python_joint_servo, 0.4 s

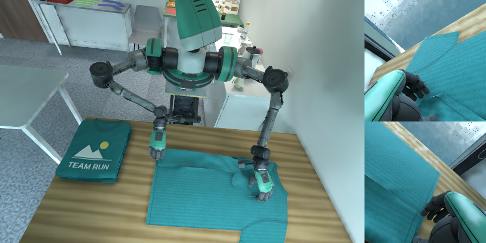R joints 99 50 -103 120 -133 69 -99, 501 -121 70, -1 0 -100, 100 0 -1, 39, tips 15 20 124, 21 74 125, 4 74 125, -12 75 122, -27 77 109. L joints -59 143 28 78 71 -30 81, 662 351 30, 5 2 -100, -94 -34 -5, 41, tips 15 -19 125, 21 -75 126, 4 -75 126, -13 -76 122, -28 -78 110. Torso joints 222. Base. Camera 926 -80 829, -64 6 -76, -2 99 10
right.servo_j([1.732, 0.875, -1.805, 2.091, -2.317, 1.212, -1.735])
right.gripper.move(0.039)
right.move_thumb(0.015, 0.020, 0.124)
right.move_index(0.021, 0.074, 0.125)
right.move_middle(0.004, 0.074, 0.125)
right.move_ring(-0.012, 0.075, 0.122)
right.move_little(-0.027, 0.077, 0.109)
left.servo_j([-1.021, 2.503, 0.491, 1.355, 1.245, -0.516, 1.416])
left.gripper.move(0.041)
left.move_thumb(0.015, -0.019, 0.125)
left.move_index(0.021, -0.075, 0.126)
left.move_middle(0.004, -0.075, 0.126)
left.move_ring(-0.013, -0.076, 0.122)
left.move_little(-0.028, -0.078, 0.110)
torso.move(0.222)
base.move(0.000, 0.000, 0.000)

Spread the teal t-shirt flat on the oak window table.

right.servo_j([1.726, 0.872, -1.809, 2.087, -2.322, 1.208, -1.732])
right.gripper.move(0.040)
right.move_index(0.021, 0.075, 0.125)
right.move_little(-0.028, 0.077, 0.109)
left.servo_j([-1.062, 2.495, 0.524, 1.337, 1.217, -0.522, 1.420])
left.gripper.move(0.042)
left.move_middle(0.004, -0.076, 0.126)
torso.move(0.225)
